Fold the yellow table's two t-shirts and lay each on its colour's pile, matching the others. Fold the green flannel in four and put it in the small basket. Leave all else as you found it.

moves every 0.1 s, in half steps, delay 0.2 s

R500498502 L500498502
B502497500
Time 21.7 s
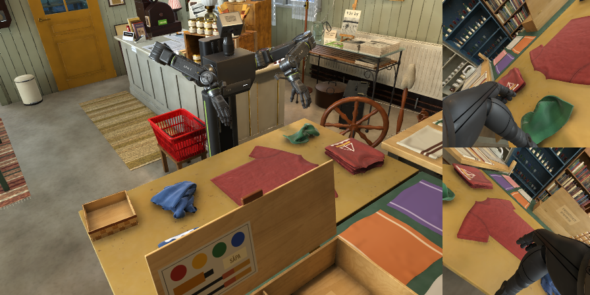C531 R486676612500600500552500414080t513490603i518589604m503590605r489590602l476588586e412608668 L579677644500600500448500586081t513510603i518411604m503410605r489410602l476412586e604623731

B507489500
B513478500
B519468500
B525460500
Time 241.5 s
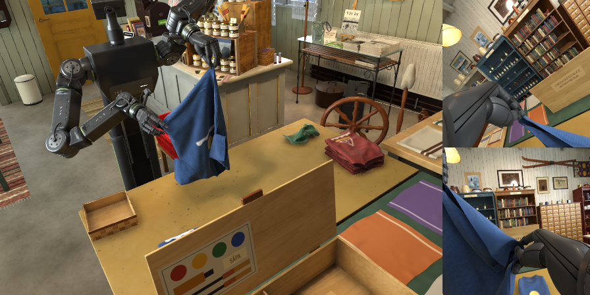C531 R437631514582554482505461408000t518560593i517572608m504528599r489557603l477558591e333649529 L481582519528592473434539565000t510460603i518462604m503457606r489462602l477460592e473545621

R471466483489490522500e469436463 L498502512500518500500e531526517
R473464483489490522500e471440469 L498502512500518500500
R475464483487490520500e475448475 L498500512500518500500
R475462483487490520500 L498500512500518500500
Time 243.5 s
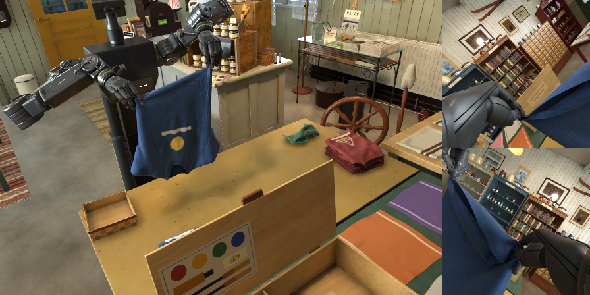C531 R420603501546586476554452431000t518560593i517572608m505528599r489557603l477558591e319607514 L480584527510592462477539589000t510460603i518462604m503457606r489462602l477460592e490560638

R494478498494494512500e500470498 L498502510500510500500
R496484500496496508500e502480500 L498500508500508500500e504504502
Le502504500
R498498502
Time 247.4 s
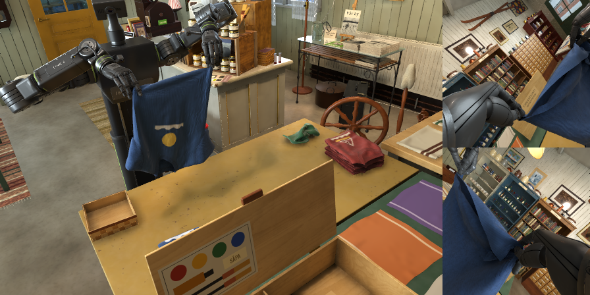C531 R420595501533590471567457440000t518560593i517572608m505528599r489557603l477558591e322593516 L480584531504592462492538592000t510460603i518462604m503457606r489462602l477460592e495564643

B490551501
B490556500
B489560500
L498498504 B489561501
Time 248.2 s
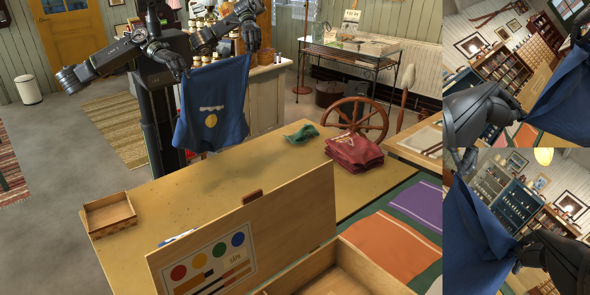C531 R455595531533590471567456440000t518560593i517572608m505528599r489557603l477558591e357593547 L515584561504592461491539592000t510460603i518462604m503457606r489462602l477460592e530564675

B492542501
B494534501
B496525500
B497515500
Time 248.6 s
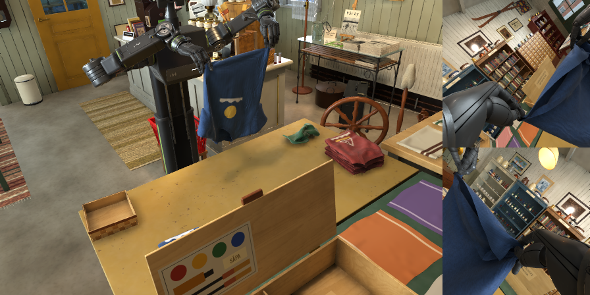C531 R475595549533590471567456440000t518560593i517572608m505528599r489557603l477558591e374593562 L535584579503592461491539592000t510460603i518462604m503457606r489462602l477460592e547564690

hold
hold
hold
hold
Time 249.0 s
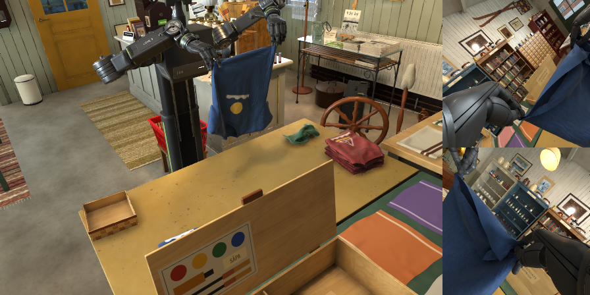C531 R481595554533590471567456440000t518560593i517572608m505528599r489557603l477558591e379593567 L541585584503592461491539592000t510460603i518462604m503457606r489462602l477460592e552564695

hold
hold
R496502514 L496498514
R487508520502500502500e490488504 L485498520502500500500
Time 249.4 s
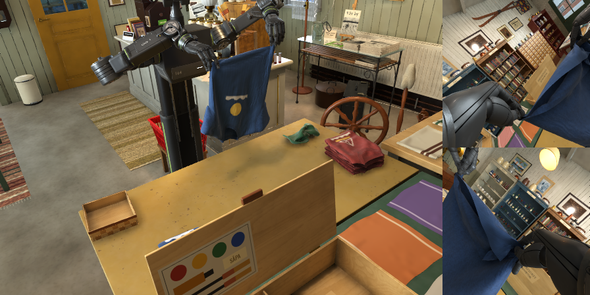C531 R479595553533590471567456440000t518560593i517572608m505528599r489557603l477558591e380593567 L539584583504592461491539592000t510460603i518462604m503457606r489462602l477460592e552564695

R481512527e484478507 L477498525504500500500
R481512531504500504500e482474507 L477498529506500500500
R481514535504500504500e482472509 L477498533506500500500
R481514537504500504500e484474509 L477498535506500500500
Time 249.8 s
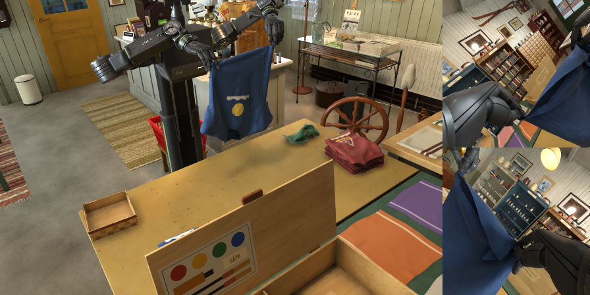C531 R479596556532590471567457440000t518560593i517572608m505528599r489557603l477558591e378592567 L538584586503592462491538592000t510460603i518462604m503457606r489462602l477460592e552564697

R481516539504500504500e482474509 L475500537506500500500
R477518543506500506500e484476509 L473500539506502500500
R474518545506500506500e484472511 L471498541506502500500
R474518547504500506500e484472511 L471498541506500500500
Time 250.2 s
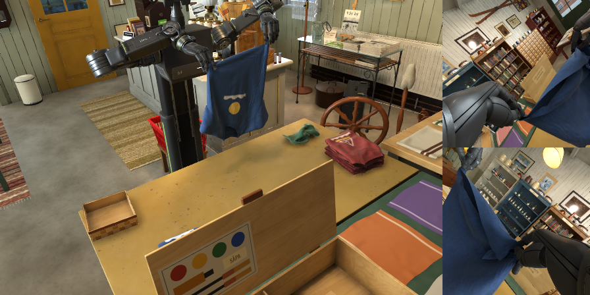C531 R475599562530592473568460439000t518560593i517572608m505528599r489557603l477558591e374587569 L534584592503594465491535593000t510460603i518462604m503457606r489462602l477460592e552564700

R476518545504500506500e486472512 L471498543508500500500
R476518545504500506500e488468514 L473500541508500502500
R479518541506500506500e488468514 L473498539506500502500
R479518539e490472514 L475498537506500500500
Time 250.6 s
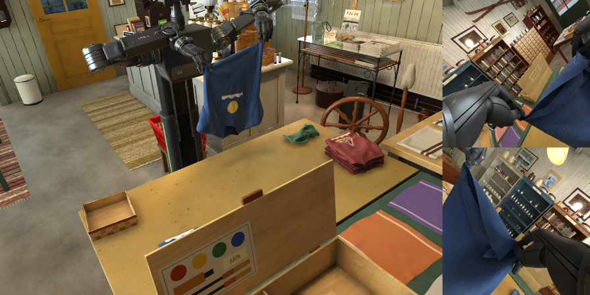C531 R472602569527593475570463438000t518560593i517572608m505528599r489557603l477558591e371582571 L530584598503595468491532594000t510459603i518462604m503456606r489462602l477460592e552564705

R481516537504500504500e492472514 L477498535506502500500
R481514535504500504500e494472514 L477500531506502500500
R483512531504500504500e496474512 L479500529506500500500e504510506
R485510528504500504500e496480510 L481498525e506512502
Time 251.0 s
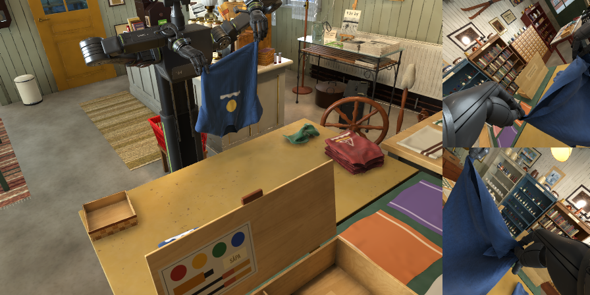C531 R467606577524594478570467437000t518560593i517572608m505528599r489557603l477558591e369577574 L525585606503596472491528596000t510459603i518462604m503456606r489462602l477460592e552564708

R489508520e498488506 L489500518
hold
hold
hold
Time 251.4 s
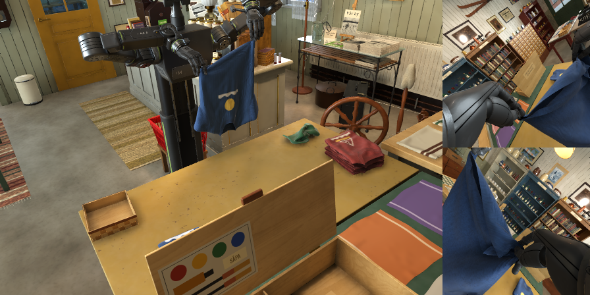C531 R465608582522595480571470436000t518560593i517572608m505528599r489557603l477558591e368573576 L522585610503597475491525596000t510459603i518462604m503456606r489462602l477460592e552566709

hold
hold
L496498502
L494498502
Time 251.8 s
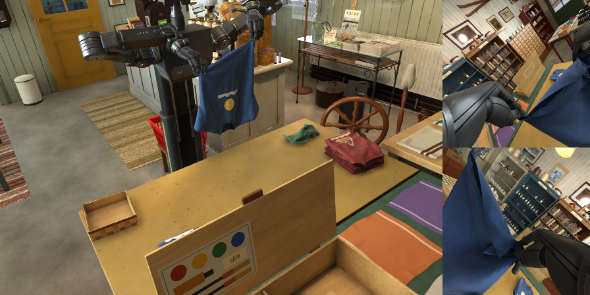C531 R465608582522596480571471436000t518560593i517572608m505528599r489557603l477558591e368572576 L522585610502597475491525596000t510459603i518462604m503456606r489462602l477460592e552566709

hold
hold
hold
hold
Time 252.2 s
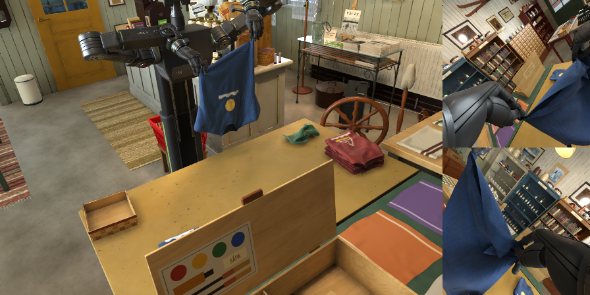C531 R465608582522596480571471436000t518560593i517572608m505528599r489557603l477558591e368572576 L521585610503597475491525596000t510459603i518462604m503456606r489462602l477460592e552566709

R498506502e502508500 L500506502e500508498
R498520502e502522500 L500520502e500522498
R498538502e502540498 L498538502e500540498
R498552502e502552498 L498552502e502550498
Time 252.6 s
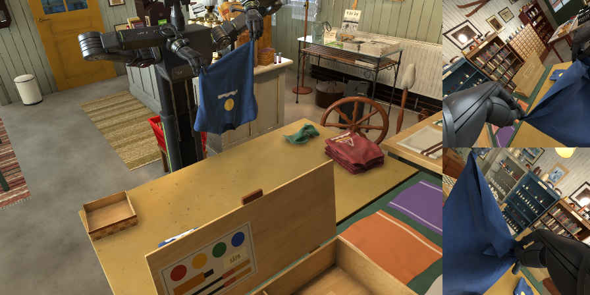C531 R465608582522596480571471436000t518560593i517572608m505528599r489557603l477558591e368573576 L521585610503597475491525596000t510459603i518462604m503456606r489462602l477460592e552566709

R498562502e502556496 L498560502e502556500
R498558502e502554498 L498556502e502554500
R498554502e502552498 L498552504e500552500
R498548502e502550500 L498548504e500550500
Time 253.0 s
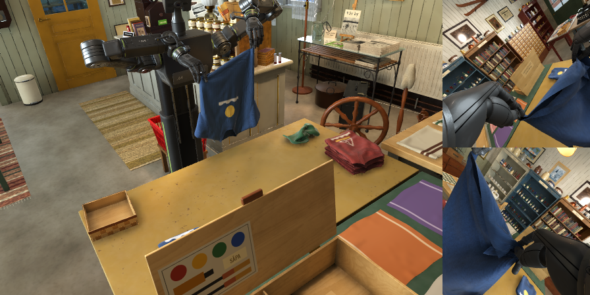C531 R465616582522596480571471436000t518560593i517572608m505528599r489557603l477558591e368581576 L521592610502597475491525596000t510459603i518462604m503456606r489462602l477460592e552574709

R498546502e502550500 L498548502e500550498
R500548502e502550500 L500548502e500550498
R500548502e502550500 L500548502e500550498
R498544502e500548500 L500544502e498548498
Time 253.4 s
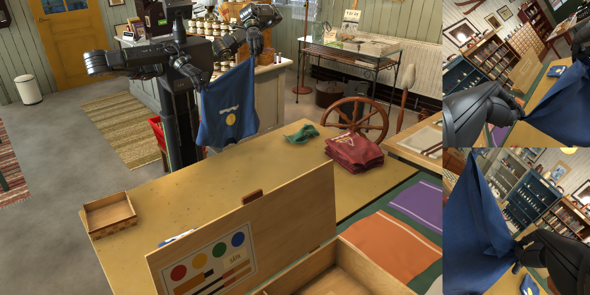C531 R465627582522596480571471436000t518560593i517572608m505528599r489557603l477558591e368590575 L521603610502597475491525596000t510459603i518462604m503456606r489462602l477460592e553583709

R498532502e498542502 L498532502e498542498
R498518502 Le498524498
hold
R498500502
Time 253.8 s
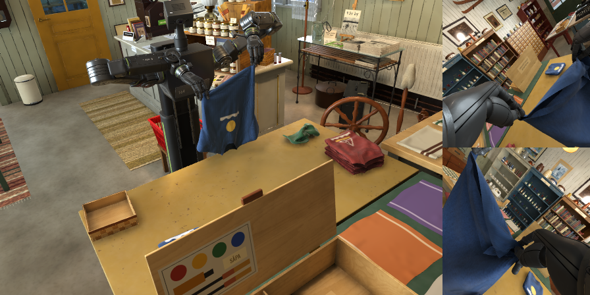C531 R465635582522596480571471436000t518560593i517572608m505528599r489557603l477558591e368599576 L522611610502597475491525596000t510459603i518462604m503456606r489462602l477460592e552592709

hold
hold
hold
hold
hold
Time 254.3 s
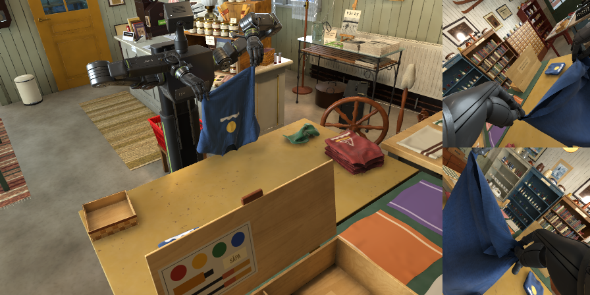C531 R465636582522596480571471436000t518560593i517572608m505528599r489557603l477558591e368600576 L521612610503597475491525596000t510459603i518462604m503456606r489462602l477460592e552593709

hold
hold
hold
R500514498 L500514500
R502528496 L502528496
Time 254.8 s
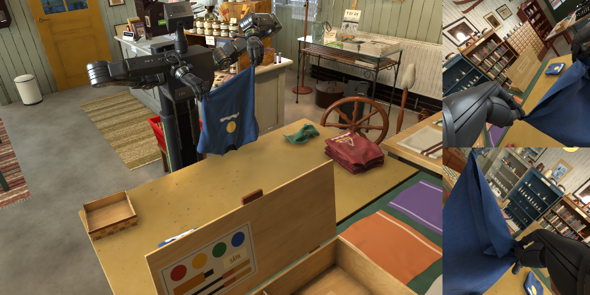C531 R465636582522596480571471436000t518560593i517572608m505528599r489557603l477558591e368600576 L521612610502597475491525596000t510459603i518462604m503456606r489462602l477460592e552593709

R504538492 L504540492
R504540490 L506542490
R504540490 L506540490
R504538490 L506538490
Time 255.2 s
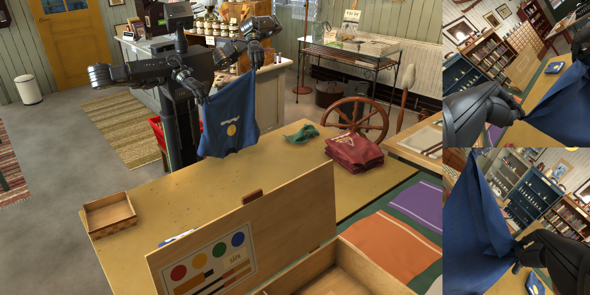C531 R466641581522596480571470436000t518560593i517572608m505528599r489557603l477558591e369602575 L522617609502597475491525596000t510459603i518462604m503456606r489462602l477460592e553595709

R506538488 L506538488
R508538486 L509538484
R511538482 L511538480e504506488
R511538480e510518492 L513538478498500502500e504506486
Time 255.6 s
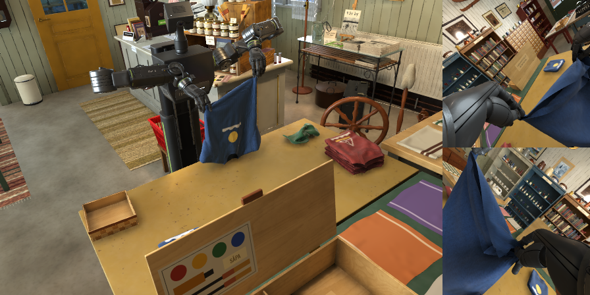C531 R467648578522596480571471436000t518560593i517572608m505528599r489557603l477558591e370606573 L524624607502597475491525596000t510459603i518462604m503456606r489462602l477460592e555597707

R513538476e512516492 L515540476
R515538474 L517540473498500500500
R517540473 L519540469
R517540471 L521540465
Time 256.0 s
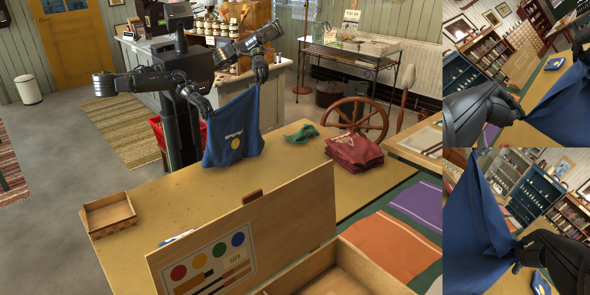C531 R469654575522596480571471436000t518560593i517572608m505528599r489557603l477558591e372609571 L526631603502597475491525596000t510459603i518462604m503456606r489462602l477460592e555598705

R519540467 L523542463496500500500
R519540465 L523542461
R521542465 L525542459
R521542463 L527542457e501504460
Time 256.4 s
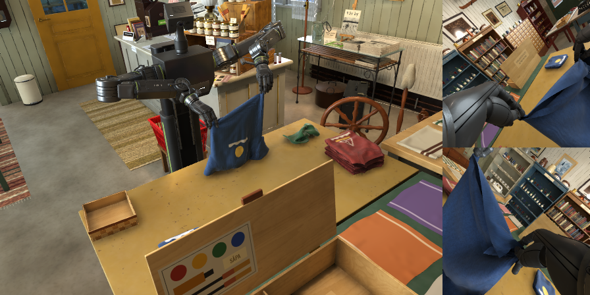C531 R473662569522596480571471436000t518560593i517572608m505528599r489557603l477558591e374614569 L530639595502596473491527596000t510459603i518462604m503456606r489462602l477460592e557600700

R523542463 L528542455498500498500
R523542461e526516493 L528544453496500498500
R521544463e526518493 L528544455
R521544465 L527546457496500500500
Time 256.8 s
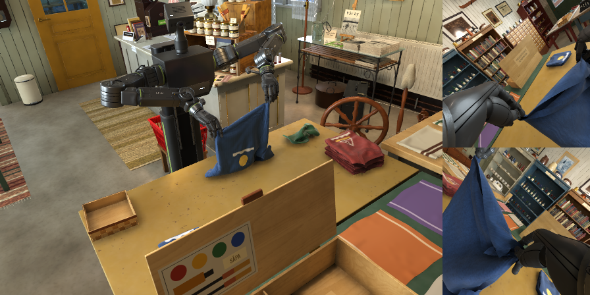C531 R477669562522596480571471436000t518560593i517572608m505528599r489557603l477558591e378618568 L535646588502596473491527596000t510459603i518462604m503456606r489462602l477460592e557602693

R521544465 L527546457
R519544467 L525546457496500500500
R519542467 L525546457
R519542469 L525546459496500498500
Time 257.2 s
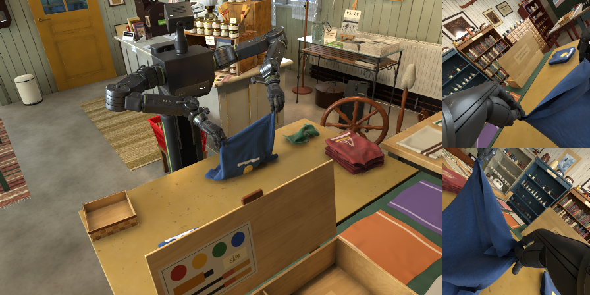C531 R481677555522596481571471436000t518560593i517572608m505528599r489557603l477558591e382622566 L540655580502596471491529595000t510459603i518462604m503456606r489462602l477460592e557605686

R519542469 L525546459496500498500
R519540469 L525544461
R517538471 L523542461496498500500
R517538473e526518497 L523542461496498500500e491524456
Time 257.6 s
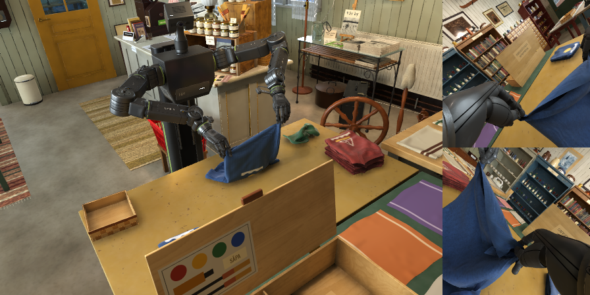C531 R485686548522596480571471436000t518560593i517572608m505528599r489557603l477558591e386626565 L545664570502595469492531595000t510459603i518462604m503456606r489462602l477460592e557609678

R515536472 L521540461496500500500
R515534472 L523538463496500500500
R515530472 L521538465496500498500
R517528475 L521536467496500498500
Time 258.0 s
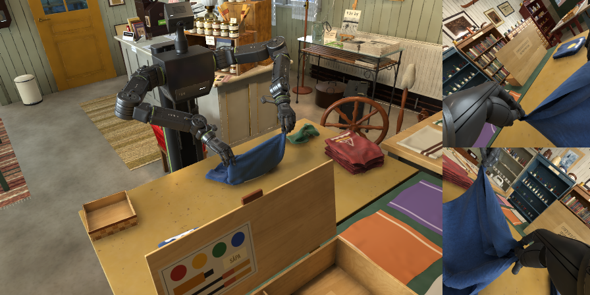C531 R488693543522596481571471436000t518560593i517572608m505528599r489557603l477558591e390630565 L549672563502595468491532594000t510459603i518462604m503456606r489462602l477460592e556614671

R515526476 L519534469496500498500
R515524478 L519534469496500500500
R513524478 L519532469496498500500
R513522478 L519530471496498500500
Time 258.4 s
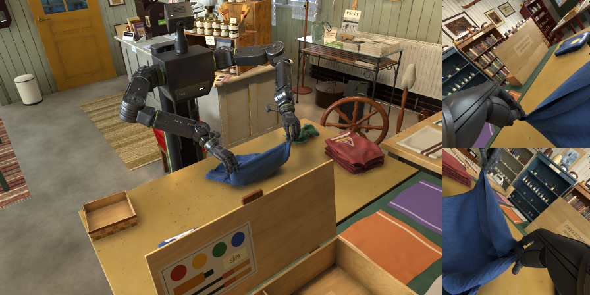C531 R491699538522596480571471436000t518560593i517572608m505528599r489557603l477558591e395634565 L553679556503594466492534594000t510459603i518462604m503456606r489462602l477460592e554618664

R511522480 L517530473
R511520482 L517528475496500498500
R511518482 L515526474496500498500
R511518482e526508503 L515526474496500498500
